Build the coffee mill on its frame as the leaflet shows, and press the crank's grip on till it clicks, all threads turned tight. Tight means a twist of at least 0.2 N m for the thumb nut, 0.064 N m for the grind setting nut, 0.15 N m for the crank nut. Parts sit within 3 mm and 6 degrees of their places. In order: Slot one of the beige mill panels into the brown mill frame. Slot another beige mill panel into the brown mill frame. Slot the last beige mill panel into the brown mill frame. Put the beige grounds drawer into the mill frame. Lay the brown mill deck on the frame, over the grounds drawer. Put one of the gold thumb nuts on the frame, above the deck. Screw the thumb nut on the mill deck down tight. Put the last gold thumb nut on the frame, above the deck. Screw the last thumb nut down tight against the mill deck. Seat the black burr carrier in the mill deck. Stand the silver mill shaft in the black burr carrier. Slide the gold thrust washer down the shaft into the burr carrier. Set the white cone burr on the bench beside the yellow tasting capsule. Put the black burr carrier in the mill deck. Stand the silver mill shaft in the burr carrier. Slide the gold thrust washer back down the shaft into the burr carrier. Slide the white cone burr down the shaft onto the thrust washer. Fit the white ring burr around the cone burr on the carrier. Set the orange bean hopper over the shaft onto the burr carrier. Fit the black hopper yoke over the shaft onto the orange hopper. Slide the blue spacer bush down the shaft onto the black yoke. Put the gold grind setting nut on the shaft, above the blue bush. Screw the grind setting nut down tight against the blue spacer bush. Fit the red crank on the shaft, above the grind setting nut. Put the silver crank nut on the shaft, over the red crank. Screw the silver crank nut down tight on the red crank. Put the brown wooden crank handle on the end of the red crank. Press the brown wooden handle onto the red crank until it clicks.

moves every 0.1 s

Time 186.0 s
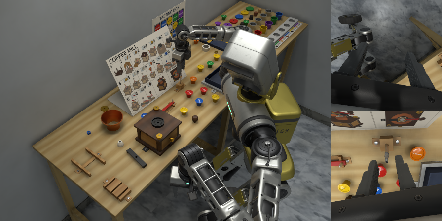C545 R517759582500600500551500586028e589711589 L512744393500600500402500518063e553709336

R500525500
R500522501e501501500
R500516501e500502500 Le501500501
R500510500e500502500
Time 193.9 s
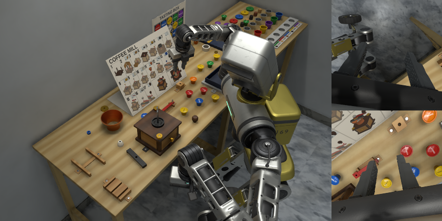C545 R515744568493598516591500541034e580711591 L512744393500600500402500518063e553709336

R524512556506518502500e553479484
R525512556506517501500
R526512556506517501500
R527513555506518501500
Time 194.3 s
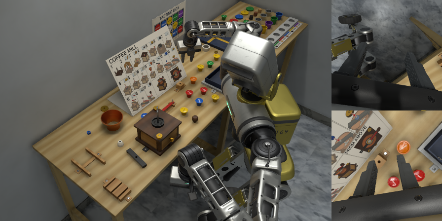C545 R526749593496597526599500516034e600704584 L512744393500600500402500518063e553709336

R528514553506518501500e521500488
R528515552505517500500e516504491
R528515552505516500500
R529516552505516500500
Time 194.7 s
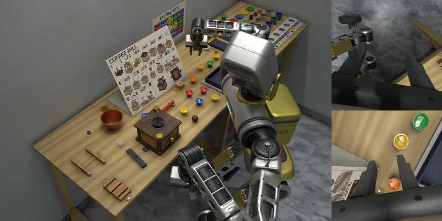C545 R540755616504594533599500490034e607704579 L512744393500600500402500518063e552709336

R530517551505515499500
R532517550505515499500e500503500
R532518549504514499500e498507502
R533519547504513499500e495508504
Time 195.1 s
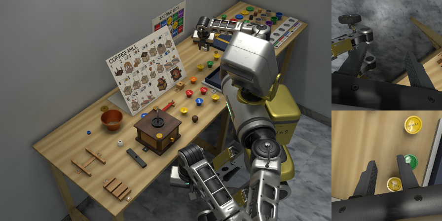C545 R554762638513592537595499468034e608705579 L512744393500600500402500518063e552710336

R533520545504512499500e492507506
R534522543503511499500e492510506
R532522539503509499500
R524520528502506500500
